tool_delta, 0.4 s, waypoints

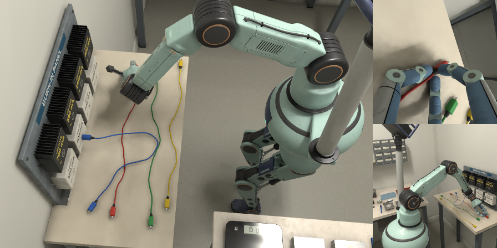R -152 1129 875, -11 65 76, 81 -38 44, 12, tips 0 -13 146, 13 8 147, -12 7 147. Base. Camera 1147, 3 86 50, 100 -4 0

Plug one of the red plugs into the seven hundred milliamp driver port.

R497499503501501499488t500507501i493496500m508495500 B500500500
